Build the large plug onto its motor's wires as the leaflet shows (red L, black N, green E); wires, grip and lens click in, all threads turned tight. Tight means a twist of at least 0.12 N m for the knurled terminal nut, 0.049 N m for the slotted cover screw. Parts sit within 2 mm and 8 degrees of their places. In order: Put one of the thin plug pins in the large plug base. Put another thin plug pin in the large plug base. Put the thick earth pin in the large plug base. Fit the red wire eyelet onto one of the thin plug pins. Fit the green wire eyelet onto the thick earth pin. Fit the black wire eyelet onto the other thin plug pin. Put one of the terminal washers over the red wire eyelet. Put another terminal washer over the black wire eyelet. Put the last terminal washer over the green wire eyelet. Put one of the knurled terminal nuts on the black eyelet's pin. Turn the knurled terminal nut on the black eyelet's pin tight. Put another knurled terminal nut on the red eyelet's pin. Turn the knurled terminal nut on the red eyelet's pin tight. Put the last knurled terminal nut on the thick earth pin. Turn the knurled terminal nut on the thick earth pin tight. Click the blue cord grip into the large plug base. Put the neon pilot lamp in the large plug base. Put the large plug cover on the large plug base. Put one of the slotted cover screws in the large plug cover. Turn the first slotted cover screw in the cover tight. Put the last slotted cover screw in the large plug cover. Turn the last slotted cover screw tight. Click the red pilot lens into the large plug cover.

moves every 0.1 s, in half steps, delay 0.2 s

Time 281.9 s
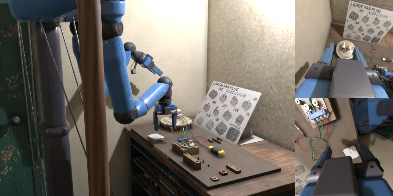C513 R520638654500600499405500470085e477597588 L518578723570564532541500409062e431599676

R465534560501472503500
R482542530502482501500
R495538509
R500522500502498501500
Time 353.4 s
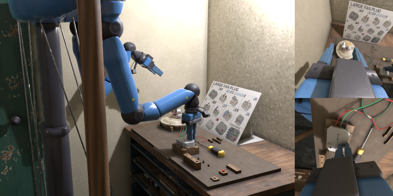C513 R552642625500600500550500587010e485597584 L518578723570564532541500409062e431599676

R498500499500396500490
R498498499501440498500
R500498500501492498500
R500500500500548500500
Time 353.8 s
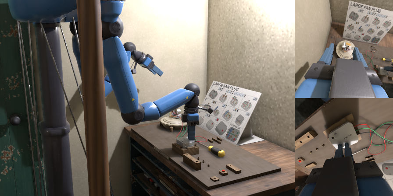C513 R552642625500600500483500599007e485597584 L518578723570564532541500409062e431599676

R500500500500590500500
R500500500500608500500
R500500500500612500500
R500500500500612500500
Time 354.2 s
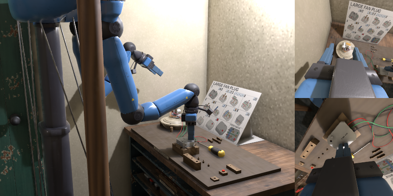C513 R552642625500600500539500592006e485597584 L518577723570564532541500409062e431599676

R500500500500612500500
R500500500500610500500
R500500500500610500500
R500500500500612500500
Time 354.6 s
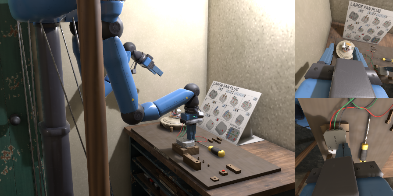C513 R552642625500600500595500531006e485597584 L518577723570564532541500409062e431599676

R500500500500612500500
R502500501500612500500
R502500501501612498500
R502500501501612498500
